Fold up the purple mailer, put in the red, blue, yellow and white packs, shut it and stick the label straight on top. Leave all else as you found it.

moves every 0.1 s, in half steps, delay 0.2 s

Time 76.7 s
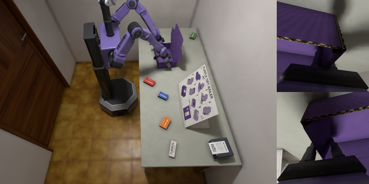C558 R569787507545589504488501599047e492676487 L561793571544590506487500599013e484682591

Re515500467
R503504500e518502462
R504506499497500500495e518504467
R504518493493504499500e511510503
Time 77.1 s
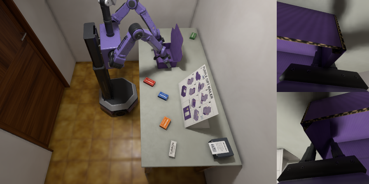C558 R569787507545589504488502599047e494676482 L561793571544590506487500599013e484682591

R506530489487506499493
R504536487484508499500
R504534487486506500500 L506512500
R504524490490504499500
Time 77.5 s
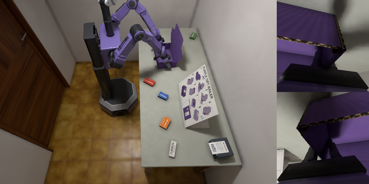C558 R570791506546589497491508599036e496678485 L561793571544590505487500599013e485682591

R503516491494502500464
hold
hold
hold
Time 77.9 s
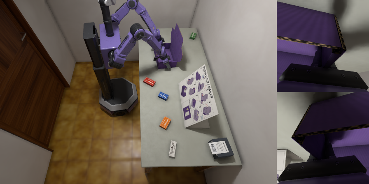C558 R570792506546589497491508599016e497678486 L561793571544590506487500599013e485683591

hold
R504514496494504497500
R504516499500500500506
R503518500506498500500
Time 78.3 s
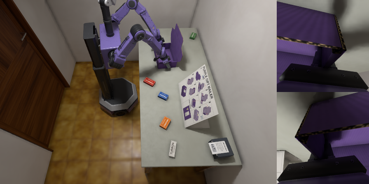C558 R570792506545589499490506599015e497678484 L561793571544590505487500599013e485683591

R504522501508496500500
R503526503510494501500
R503530500506496500500
R504532499
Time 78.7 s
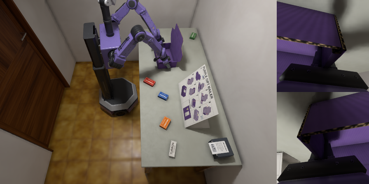C558 R569792506545589505488500599014e498678480 L561793571544590505487500599013e485683591

R504532499
hold
hold
hold
